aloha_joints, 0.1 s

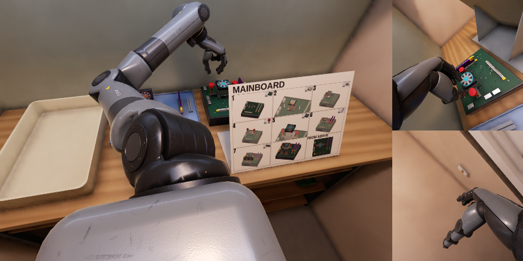R joints -3 30 35 138 -134 53 -94, 513 -296 404, 79 61 -4, 61 -79 8, 96, tips 17 -13 122, 29 106 123, 6 107 125, -18 107 121. L joints -43 62 61 90 94 -77 -37, 266 725 179, 1 1 -100, -100 3 -1, 22, tips 16 -27 123, 25 -66 125, 6 -66 124, -13 -40 67. Torso joints 647. Head 79 49. Camera 65 76 579, 13 64 -75, 98 -19 0
[-0.749, 1.077, 1.067, 1.574, 1.642, -1.338, -0.643, 0.23, 0.016, -0.027, 0.123, 0.025, -0.066, 0.125, 0.006, -0.066, 0.124, -0.013, -0.040, 0.067, -0.056, 0.528, 0.613, 2.404, -2.345, 0.922, -1.632, 1.00, 0.017, -0.013, 0.122, 0.029, 0.106, 0.123, 0.006, 0.107, 0.125, -0.018, 0.107, 0.121, 0.647, 1.377, 0.855]

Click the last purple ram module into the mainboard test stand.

[-0.822, 0.971, 1.138, 1.588, 1.663, -1.379, -0.741, 0.24, 0.017, -0.027, 0.123, 0.025, -0.067, 0.125, 0.006, -0.066, 0.124, -0.013, -0.040, 0.066, -0.055, 0.530, 0.614, 2.405, -2.346, 0.924, -1.631, 1.00, 0.017, -0.013, 0.122, 0.029, 0.106, 0.124, 0.006, 0.107, 0.125, -0.018, 0.107, 0.121, 0.646, 1.374, 0.856]
